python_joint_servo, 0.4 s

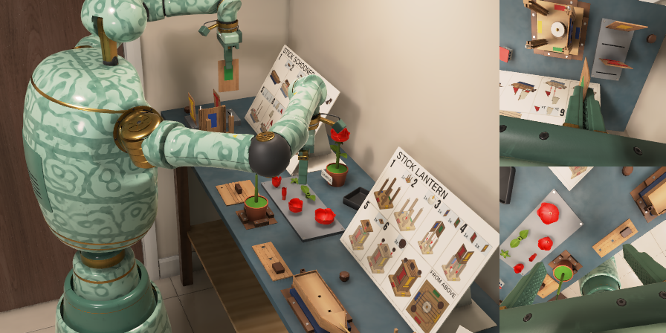R joints 117 61 -101 109 -117 113 -135, 460 -312 234, 0 0 -100, -58 -82 0, 110. L joints 116 45 -103 73 -115 112 -22, 578 336 253, 1 0 -100, 22 98 0, 3. Torso joints 299. Base. Camera -393 -1575 1143, 41 75 -51, 88 -48 0
right.servo_j([2.038, 1.072, -1.756, 1.902, -2.047, 1.968, -2.352])
right.gripper.move(0.110)
left.servo_j([2.024, 0.785, -1.801, 1.283, -2.014, 1.963, -0.386])
left.gripper.move(0.003)
torso.move(0.299)
base.move(0.000, 0.000, 0.000)

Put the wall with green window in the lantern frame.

left.servo_j([2.059, 0.788, -1.836, 1.416, -1.969, 1.919, -0.907])
left.gripper.move(0.000)
base.move(0.000, 0.000, -0.001)
